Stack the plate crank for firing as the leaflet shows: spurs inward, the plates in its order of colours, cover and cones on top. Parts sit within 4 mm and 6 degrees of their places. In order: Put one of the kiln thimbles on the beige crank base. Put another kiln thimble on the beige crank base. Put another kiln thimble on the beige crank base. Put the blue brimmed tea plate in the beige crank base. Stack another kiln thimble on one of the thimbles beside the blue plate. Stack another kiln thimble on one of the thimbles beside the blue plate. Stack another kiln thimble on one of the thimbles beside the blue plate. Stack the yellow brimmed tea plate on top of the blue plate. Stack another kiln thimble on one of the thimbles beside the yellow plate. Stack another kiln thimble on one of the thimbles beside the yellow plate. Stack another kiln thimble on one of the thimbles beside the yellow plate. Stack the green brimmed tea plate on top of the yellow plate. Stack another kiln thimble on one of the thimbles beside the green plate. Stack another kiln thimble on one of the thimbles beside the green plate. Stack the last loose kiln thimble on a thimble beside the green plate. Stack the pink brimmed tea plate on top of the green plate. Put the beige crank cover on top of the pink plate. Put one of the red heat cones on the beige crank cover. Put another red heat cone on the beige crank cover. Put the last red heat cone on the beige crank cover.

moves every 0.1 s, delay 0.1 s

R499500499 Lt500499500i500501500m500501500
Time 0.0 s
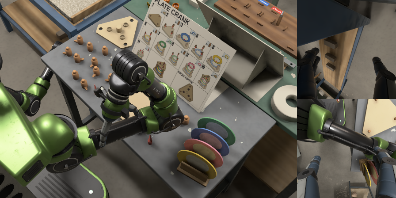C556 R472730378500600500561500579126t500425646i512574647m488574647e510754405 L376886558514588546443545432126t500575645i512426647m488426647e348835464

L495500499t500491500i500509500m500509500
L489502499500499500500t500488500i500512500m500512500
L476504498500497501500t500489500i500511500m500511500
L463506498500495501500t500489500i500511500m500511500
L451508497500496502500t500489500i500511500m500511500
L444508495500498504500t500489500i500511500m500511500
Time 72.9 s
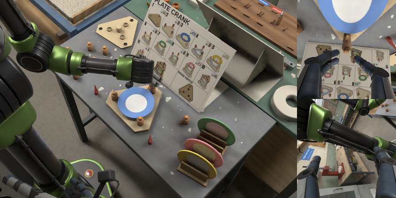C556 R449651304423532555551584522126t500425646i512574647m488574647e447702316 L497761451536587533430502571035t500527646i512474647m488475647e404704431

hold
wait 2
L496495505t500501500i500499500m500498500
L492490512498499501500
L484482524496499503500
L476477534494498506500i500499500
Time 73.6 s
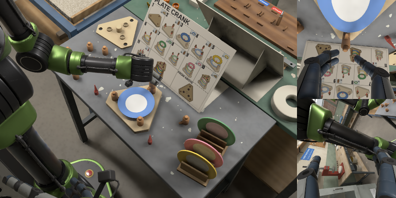C556 R449651304423532555551584522126t500425646i512574647m488574647e447702316 L496760452535588533430502571037t500528646i512474647m488473647e403704431

L468479543492498508500
L462485549491498509500
L458495551490497510500
L455505551489497511500
L453513550488497512500
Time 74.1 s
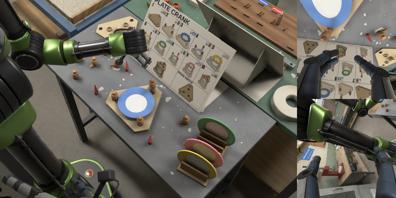C556 R449651304423532555551584522126t500425646i512574647m488574647e447702316 L484753468525594523428502569038t500528646i512473647m488473647e396705434

L452520549488497512500
L452523548487496513500
L453526548486496514500
L454527548485496515500
L454528548485496515500
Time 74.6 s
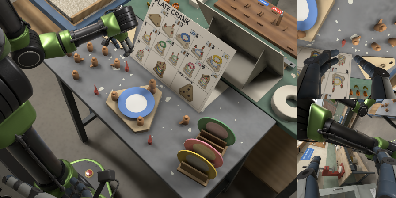C556 R449651304423532555551584522126t500425646i512574647m488574647e447702316 L464761487508599506424503565038t500528646i512473647m488473647e395705436

L456527546485496515500
L460526543485496515500
L467521535488497513500
L476515525491498509500
L485508514495499505500
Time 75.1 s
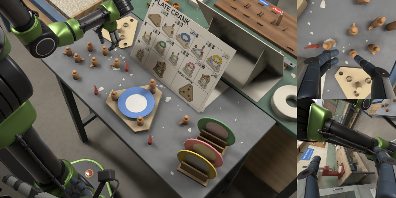C556 R449651304423532555551584521126t500425646i512574647m488574647e447702316 L447772504489598483421501561038t500528646i512473647m488473647e404703446

hold
hold
hold
hold
hold
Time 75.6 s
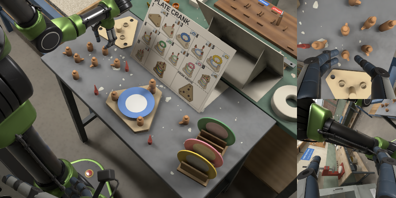C556 R449651304423532555551584521126t500425646i512574647m488574647e447702316 L443774508485597479420501560038t500528646i512473647m488473647e406702450

L500506500
L500512500501499501500
L500520500
L500525500
L500525500
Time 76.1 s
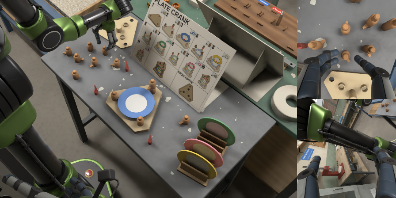C556 R449651304423532555551584521126t500425646i512574647m488574647e447702316 L443779508484597479420499559038t500528646i512473647m488473647e407702451

L499521500
L499514500
hold
hold
hold
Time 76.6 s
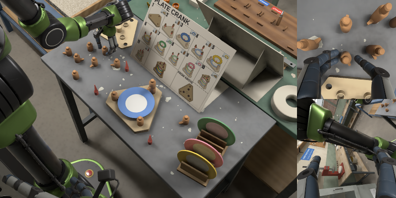C556 R449651304423532555551584521126t500425646i512574647m488574647e447702316 L444785508484597480420499559038t500528646i512473647m488473647e409701453

hold
Lt500494500i500505500m500505500
hold
Lt500494500i500505500m500505500
Lt500494500i500505500m500505500
Lt500494500i500505500m500505500
